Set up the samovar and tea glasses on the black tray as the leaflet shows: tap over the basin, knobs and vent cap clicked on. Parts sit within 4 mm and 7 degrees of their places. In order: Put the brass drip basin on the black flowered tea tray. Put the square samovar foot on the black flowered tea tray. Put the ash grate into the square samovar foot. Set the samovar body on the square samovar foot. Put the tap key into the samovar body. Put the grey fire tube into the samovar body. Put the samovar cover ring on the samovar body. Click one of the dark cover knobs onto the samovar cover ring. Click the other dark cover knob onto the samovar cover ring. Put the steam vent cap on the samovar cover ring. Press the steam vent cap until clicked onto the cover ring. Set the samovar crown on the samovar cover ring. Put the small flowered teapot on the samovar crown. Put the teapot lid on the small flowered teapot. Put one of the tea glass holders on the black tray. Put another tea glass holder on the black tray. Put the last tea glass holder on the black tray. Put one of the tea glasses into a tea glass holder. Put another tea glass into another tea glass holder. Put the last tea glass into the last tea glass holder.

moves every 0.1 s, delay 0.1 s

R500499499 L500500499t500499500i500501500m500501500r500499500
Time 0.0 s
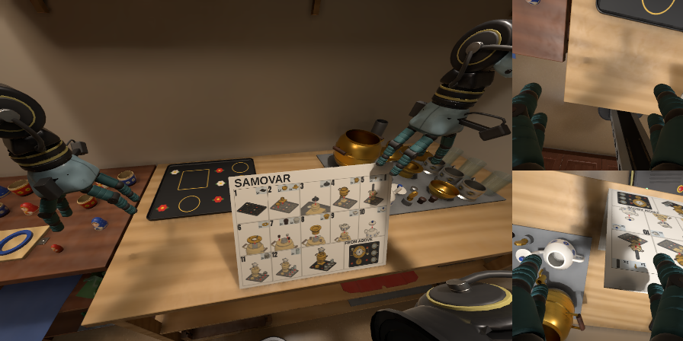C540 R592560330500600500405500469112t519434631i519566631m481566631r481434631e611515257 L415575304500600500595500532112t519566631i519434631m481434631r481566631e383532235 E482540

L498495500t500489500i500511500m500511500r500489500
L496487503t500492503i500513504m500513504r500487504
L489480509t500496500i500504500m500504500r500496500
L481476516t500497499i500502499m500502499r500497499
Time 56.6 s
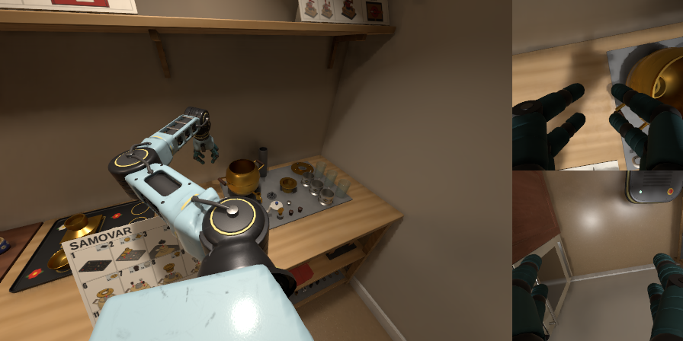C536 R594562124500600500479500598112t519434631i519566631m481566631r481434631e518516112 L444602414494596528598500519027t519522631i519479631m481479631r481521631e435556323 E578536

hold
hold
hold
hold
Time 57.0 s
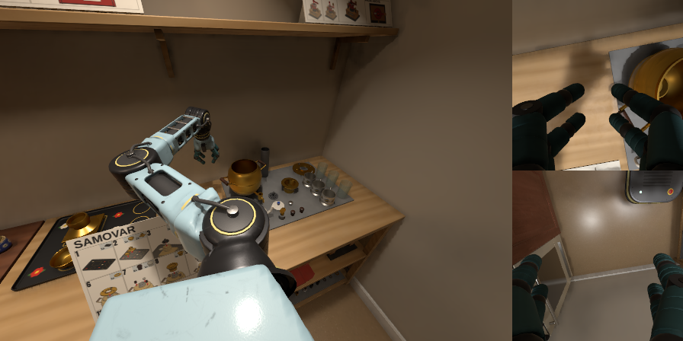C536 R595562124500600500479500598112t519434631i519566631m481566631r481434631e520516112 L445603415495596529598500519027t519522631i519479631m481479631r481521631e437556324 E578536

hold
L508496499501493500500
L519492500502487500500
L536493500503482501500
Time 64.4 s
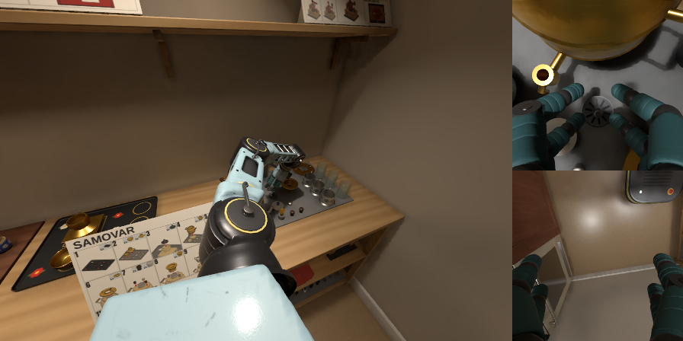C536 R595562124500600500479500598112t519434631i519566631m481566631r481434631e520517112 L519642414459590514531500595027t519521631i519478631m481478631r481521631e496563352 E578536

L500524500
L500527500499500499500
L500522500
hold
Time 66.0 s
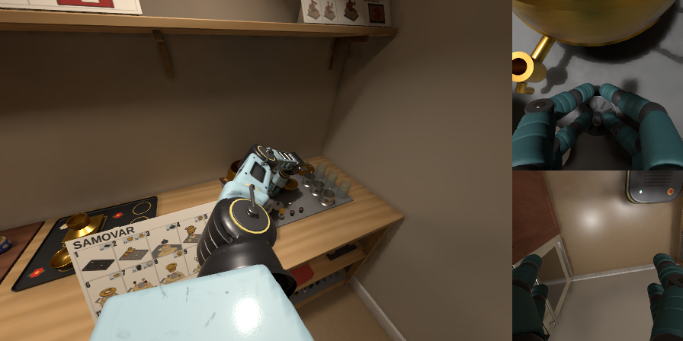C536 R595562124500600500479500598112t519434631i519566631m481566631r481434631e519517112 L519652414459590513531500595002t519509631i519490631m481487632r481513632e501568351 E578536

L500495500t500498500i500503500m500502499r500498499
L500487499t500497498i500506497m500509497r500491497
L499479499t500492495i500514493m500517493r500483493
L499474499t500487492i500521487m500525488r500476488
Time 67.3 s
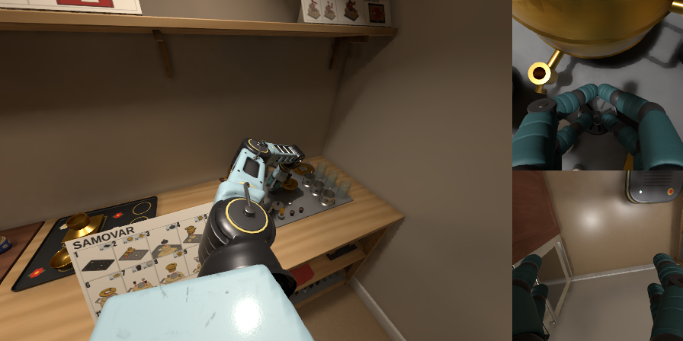C536 R595562124500600500479500598112t519434631i519566631m481566631r481434631e519517112 L519642414459590513531500595000t519507630i519493630m481488631r481512631e496563352 E578536

L493446499t500498500i500503499
L486439498
L480437497500501501500
L469440496500502501500e462491495
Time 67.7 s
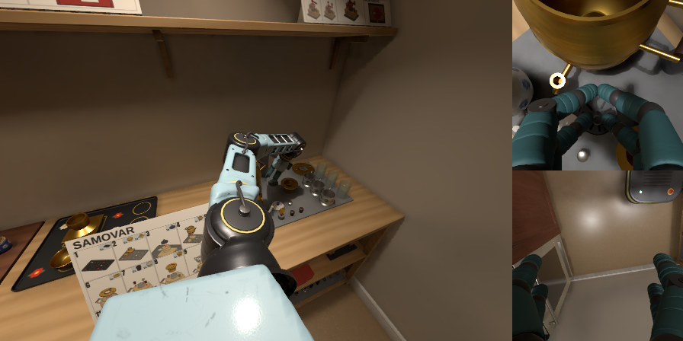C536 R594562124500600500479500598112t519434631i519566631m481566631r481434631e519517112 L518626414460591513531500595000t519507630i519493630m481488631r481512631e488558353 E578536

Re501503500 L460445495500503501500e458495492
L449455494499503500500e453497489
L441465493499504500500e451499485
L435477493499504500500e450500480
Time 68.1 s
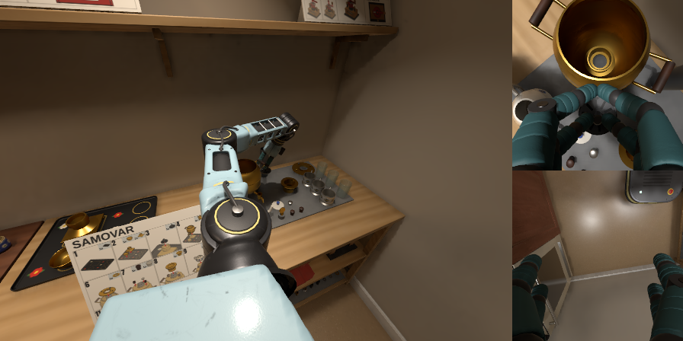C536 R595561124500600500479500598112t519434631i519566631m481566631r481434631e520517112 L506606413460590515534499594000t519506631i519493630m481488631r481512631e474555350 E578536

L432485493499504501500e451500476
L431494493499504501500e453500473
L431501493500504501500e456500471
L432508493500505500500e460501470
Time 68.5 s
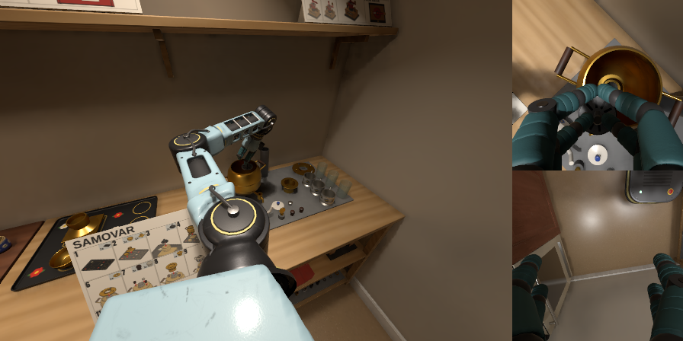C536 R595562124500600500479500598112t519434631i519566631m481566631r481434631e520517112 L484601411461591517539500592000t519506631i519493630m481488631r481512631e457555342 E578536

L433514493500505500500e464501470
L434517492499504500500e467502469
L435520491499504500500e473503469
L436522490500504500500e474507468
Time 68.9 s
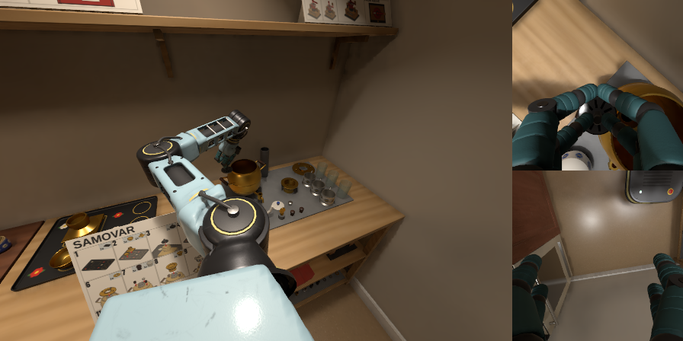C536 R595562124500600500479500598112t519434631i519566631m481566631r481434631e520517112 L463604409462591519544500590000t519506631i519493630m481488631r481512631e444556332 E578536

L436523489500504500500e477506470
L437524487500504500500e480508471
L438525486500503500500e483508473
L440527486500503500500e486493477
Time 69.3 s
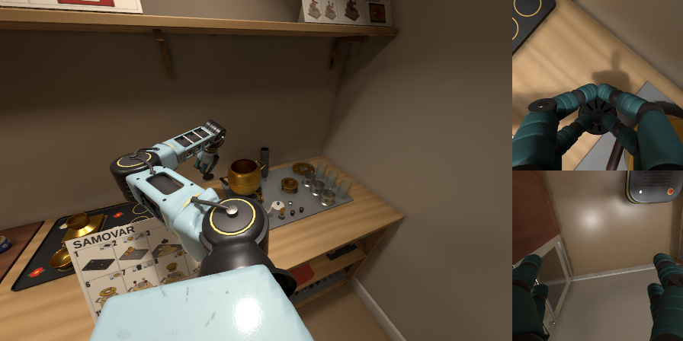C536 R595562124500600500479500598112t519434631i519566631m481566631r481434631e520517112 L439613405463591520548501587000t519506631i519493630m481488631r481512631e436558322 E578536

L442529486500504500500e492471484
L448527487500504500500e497466492
L458523489501504500500e499476496
L474514493
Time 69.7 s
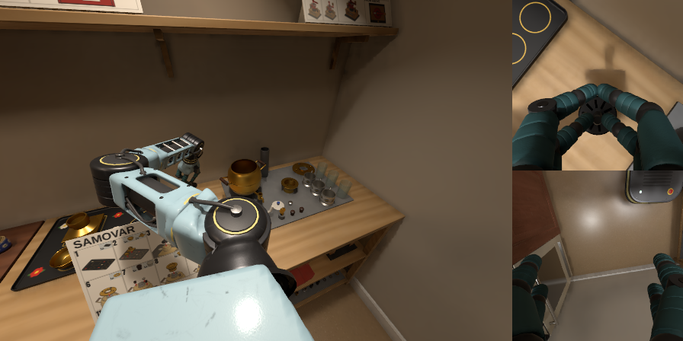C536 R595562124500600500479500598112t519434631i519566631m481566631r481434631e520517112 L419623401464591521552501585000t519506631i519493630m481488631r481512631e433552316 E578536

L488507496
hold
hold
hold
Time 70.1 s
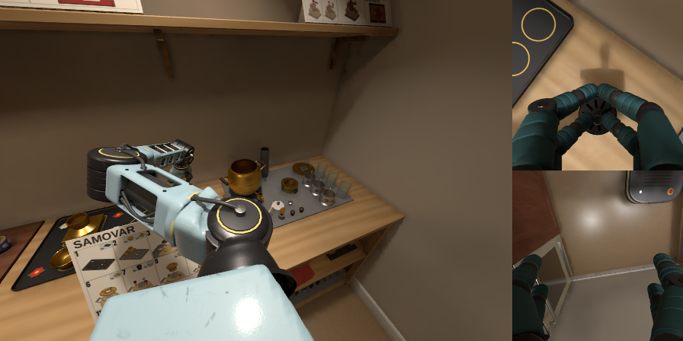C536 R595562124500600500479500598112t519434631i519566631m481566631r481434631e520517112 L412627399465591523554500584000t519506631i519493630m481488631r481512631e433550315 E578536

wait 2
L501499500
L502500500
hold
L502500500
L501499500
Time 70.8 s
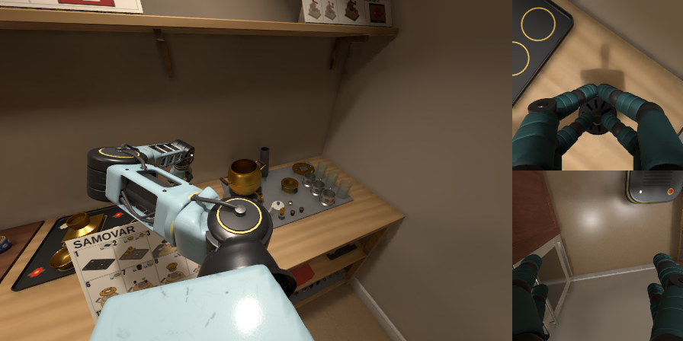C536 R595562124500600500479500598112t519434631i519566631m481566631r481434631e520517112 L413627399465591523554500584000t519506631i519493630m481488631r481512631e433550315 E578536

hold
hold
B497500502
B486500509
B472501519
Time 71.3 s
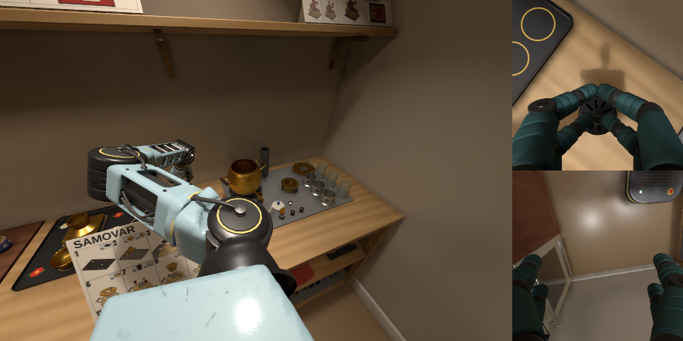C536 R595562124500600500479500598112t519434631i519566631m481566631r481434631e520517112 L413627399465591523554500584000t519506631i519493630m481488631r481512631e432550315 E578536

B460501527
B451501533
B447501535
B449501535
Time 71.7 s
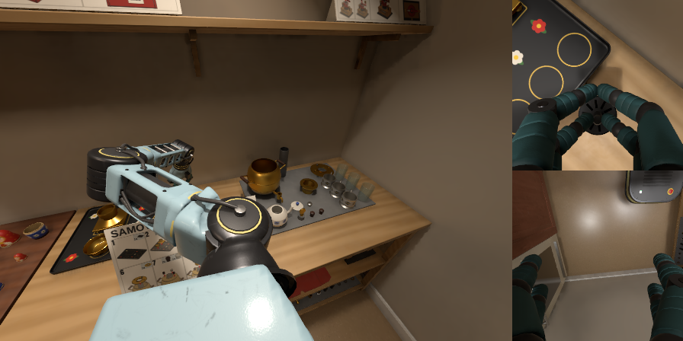C536 R594561124500600500479500598112t519434631i519566631m481566631r481434631e519517112 L412627399465591522554500584000t519506631i519493630m481488631r481512631e432550315 E578536

B456500531
B466500524
B478501514
hold
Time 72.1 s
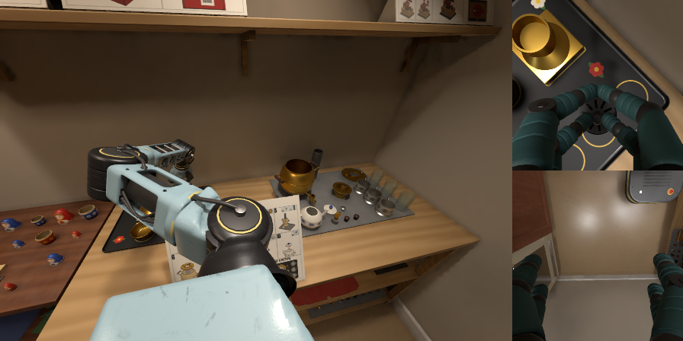C536 R595561124500600500479500598112t519434631i519566631m481566631r481434631e522517113 L414627399465591523554500584000t519506631i519493630m481488631r481512631e434550315 E578536

hold
hold
hold
hold
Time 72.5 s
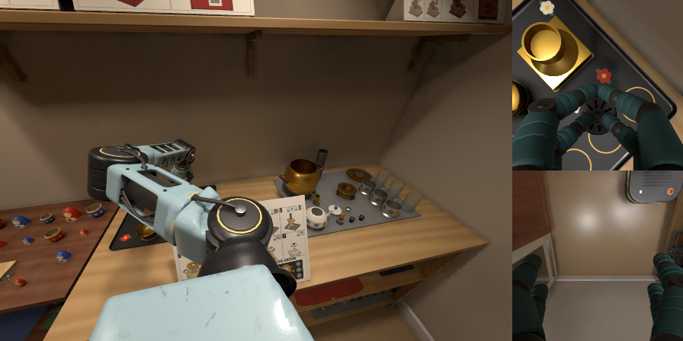C536 R595562124500600500479500598112t519434631i519566631m481566631r481434631e520517112 L413627399465591523554500584000t519506631i519493630m481488631r481512631e432550315 E578536

hold
hold
hold
hold
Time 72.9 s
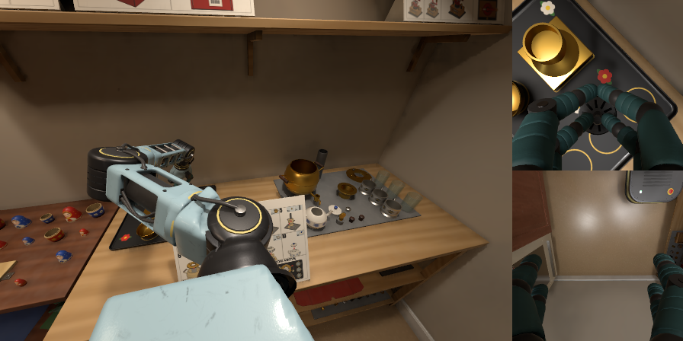C536 R595561124500600500479500598112t519434631i519566631m481566631r481434631e521517112 L413627399465591523554500584000t519506631i519493630m481488631r481512631e433550315 E578536

hold
hold
L493496499e501494501
L484493499500501500500e501492500
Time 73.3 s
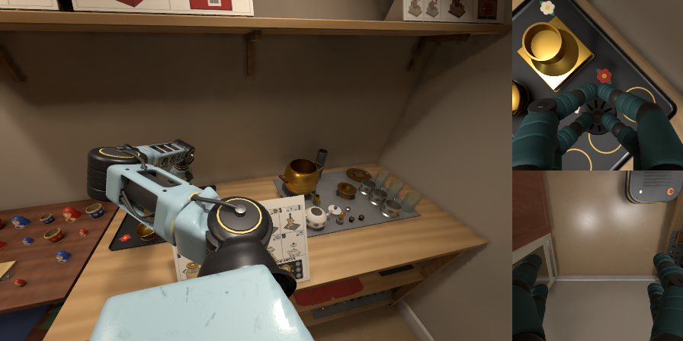C536 R595562124500600500479500598112t519434631i519566631m481566631r481434631e520517112 L413627399465591523554500584000t519506631i519493630m481488631r481512631e433550315 E578536

L470496498500502500500e501493499
L458502496500503500500e501498502
L448506495500504500500e503500505
L443506494500504500500e503507508
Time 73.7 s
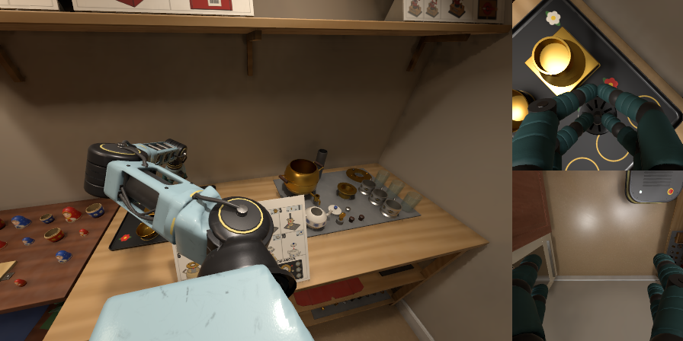C536 R595562124500600500479500598112t519434631i519566631m481566631r481434631e520517112 L404626399466591523556500583000t519506631i519493630m481488631r481512631e433548316 E578536

L442502494500504501500e503513508
L446500493500504501500e502521507
L457503493
L469507494500502501500
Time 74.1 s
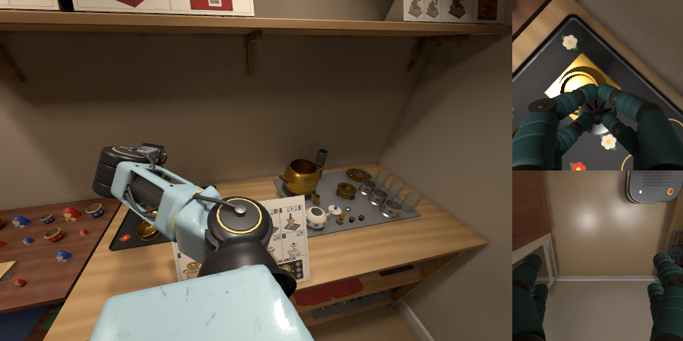C536 R595562124500600500479500598112t519434631i519566631m481566631r481434631e520517112 L385628397467591524560500580000t519506631i519493630m481488631r481512631e434552318 E578536

L483507496
hold
hold
hold
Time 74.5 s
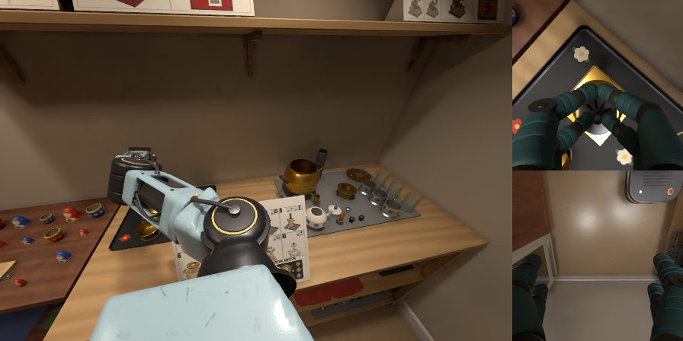C536 R595562124500600500479500598112t519434631i519566631m481566631r481434631e520517112 L377630395467591525561501579000t519506631i519493630m481488631r481512631e435558320 E578536

hold
L500502500
L500505501
L500508501
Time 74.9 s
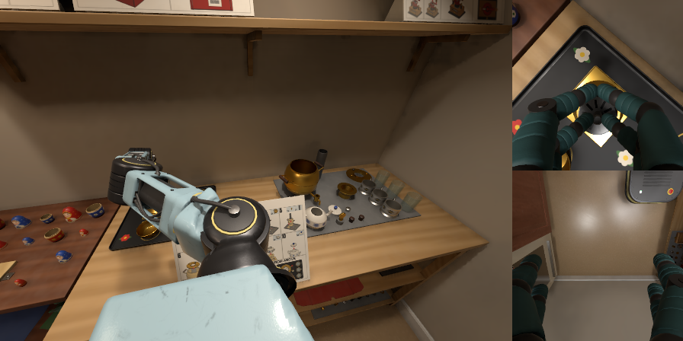C536 R595562124500600500479500598112t519434631i519566631m481566631r481434631e520517112 L377631395467591525561501579000t519506631i519493630m481488631r481512631e435559320 E578536

L501510501
L501512500
L501513500
L501512499499500500500
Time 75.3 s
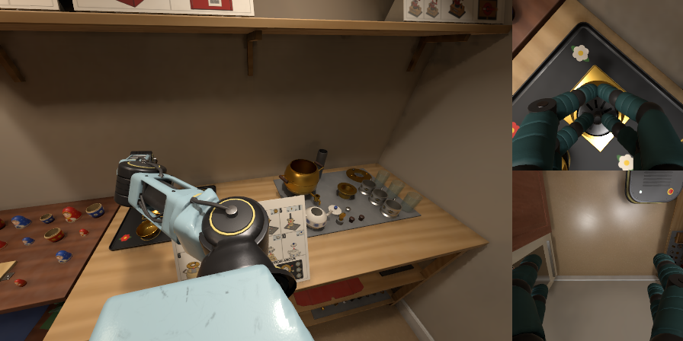C536 R595562124500600500479500598112t519434631i519566631m481566631r481434631e520517112 L377635395467591525561501579000t519506631i519493630m481488631r481512631e436561321 E578536

L501510499
hold
hold
L501502500
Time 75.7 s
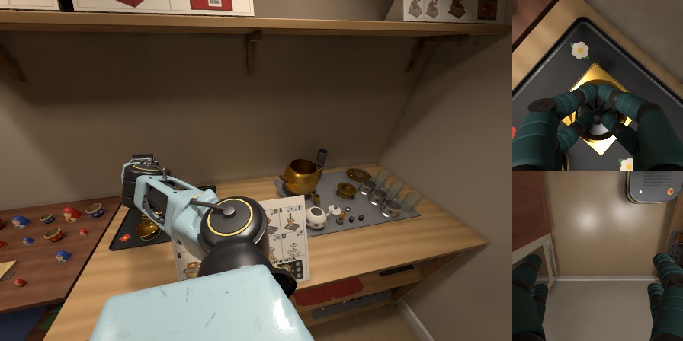C536 R595562124500600500479500598112t519434631i519566631m481566631r481434631e520517112 L377638395467591524561501579000t519506631i519493630m481488631r481512631e437564323 E578536

hold
Lm500506498
hold
Lt500500499i500502499m500505498r500495498
Lt500506500i500495500m500499499r500501499
Lt500513501i500488501m500493500r500507500
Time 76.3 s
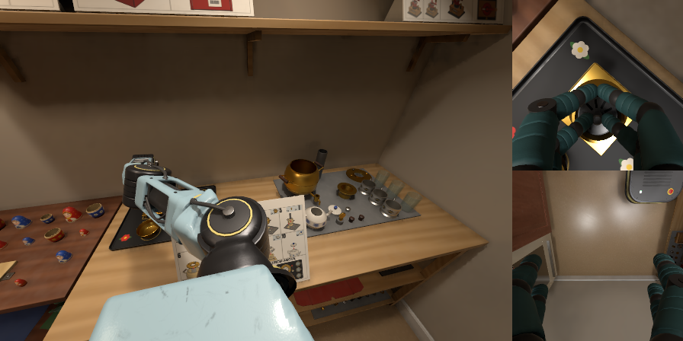C536 R595562124500600500479500598112t519434631i519566631m481566631r481434631e520517113 L377638395467591524561501579000t519507630i519493630m481488631r481512631e438565323 E578536

Lt500514501i500486501m500491500r500509500
Lm500491500r500509501
Lm500495500r500505500
hold
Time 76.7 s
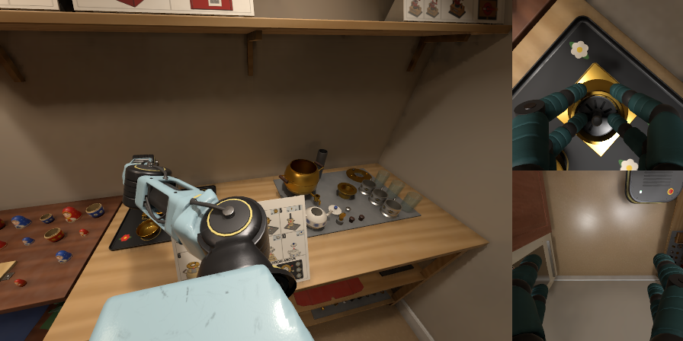C536 R595562124500600500479500598112t519434631i519566631m481566631r481434631e520517112 L377638395467591524561501579024t519521631i519480631m481480631r481520631e438565323 E578536

hold
L500492500
L500481500
L510474501500499499500
L528475503499498498500
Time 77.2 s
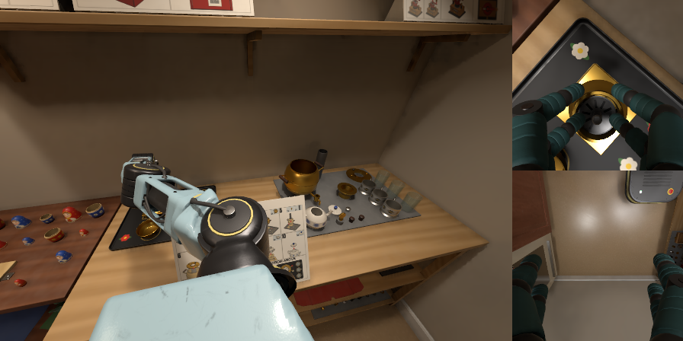C536 R595562124500600500479500598112t519434631i519566631m481566631r481434631e520517112 L377636395467591524561502579027t519522631i519479631m481479631r481521631e437563322 E578536

L546481506498496497500
L560487508498494496500
L566491509497493495500
L569494509497493495500e508475507
